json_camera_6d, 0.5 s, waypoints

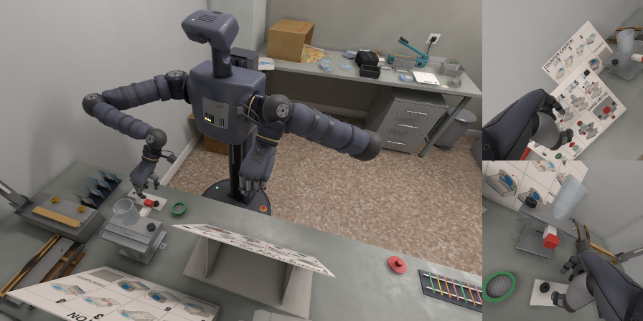R -357 122 873, 0 70 71, -62 56 -55, 24, tips 15 20 124, 15 74 125, 6 44 74, -10 40 66, -21 39 60. L 24 72 625, -1 70 72, 47 -63 62, 18, tips 16 -24 124, 15 -70 125, 6 -44 74, -10 -40 66, -21 -39 60. Base. Camera 811, 0 -70 -72
{"right": {"position": [-0.357, 0.122, 0.873], "rotation": [0.784, 0.446, -0.433, -0.621, 0.559, -0.549], "gripper": 0.024, "thumb": [0.015, 0.020, 0.124], "index": [0.015, 0.074, 0.125], "middle": [0.006, 0.044, 0.074], "ring": [-0.010, 0.040, 0.066], "little": [-0.021, 0.039, 0.060]}, "left": {"position": [0.024, 0.072, 0.625], "rotation": [-0.880, -0.344, 0.327, 0.474, -0.629, 0.616], "gripper": 0.018, "thumb": [0.016, -0.024, 0.124], "index": [0.015, -0.070, 0.125], "middle": [0.006, -0.044, 0.074], "ring": [-0.010, -0.040, 0.066], "little": [-0.021, -0.039, 0.060]}, "base": [0.000, 0.000, 0.000]}

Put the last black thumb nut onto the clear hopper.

{"right": {"position": [-0.357, 0.173, 0.927], "rotation": [0.789, 0.439, -0.430, -0.614, 0.562, -0.553], "gripper": 0.024, "thumb": [0.015, 0.020, 0.124], "index": [0.015, 0.074, 0.125], "middle": [0.006, 0.044, 0.075], "ring": [-0.010, 0.041, 0.066], "little": [-0.021, 0.039, 0.060]}, "left": {"position": [0.023, 0.071, 0.626], "rotation": [-0.881, -0.342, 0.328, 0.473, -0.630, 0.616], "gripper": 0.018, "thumb": [0.015, -0.024, 0.124], "index": [0.015, -0.071, 0.125], "middle": [0.006, -0.043, 0.074], "ring": [-0.010, -0.040, 0.065], "little": [-0.021, -0.040, 0.059]}, "base": [0.000, 0.000, 0.000]}
